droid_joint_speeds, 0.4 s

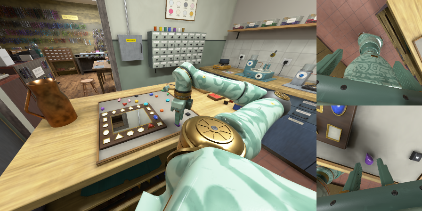R joints 98 132 -74 139 -124 129 -30, 149 -482 1110, 0 0 -100, -14 -99 0, 33. L joints 148 23 -91 87 -95 141 -162, 337 90 1392, 0 0 -100, 0 -100 0, 110. Torso joints 368. Base. Head -68 32. Camera 90 -83 1427, 33 -79 -52, -92 -38 0

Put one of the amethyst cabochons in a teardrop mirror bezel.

[0.03, 0.04, -0.20, 0.04, -0.03, -0.18, -0.02, 0.70, 0.00, 0.00, 0.00, 0.00, 0.00, 0.00, 0.00, 0.00, 0.000, 0.000, 0.000, 0.000, 0.00, 0.00]
